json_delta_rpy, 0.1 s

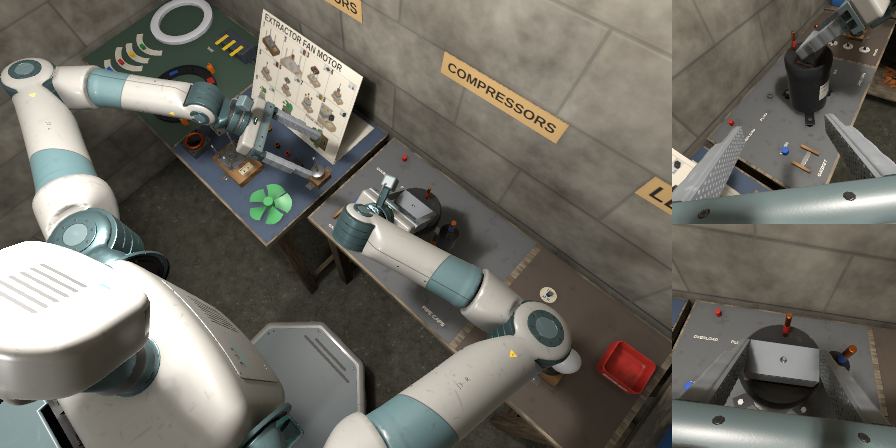R 593 -10 237, 71 -1 -71, -1 -100 0, 83. L 510 249 287, 46 -64 -61, -81 -58 0, 100. Base. Camera 236 -220 1068, 22 34 -91, 70 -70 -10

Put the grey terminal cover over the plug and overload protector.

{"right": {"position": {"x": -0.2, "y": -0.1, "z": -1.3}, "grip": 0.57}}
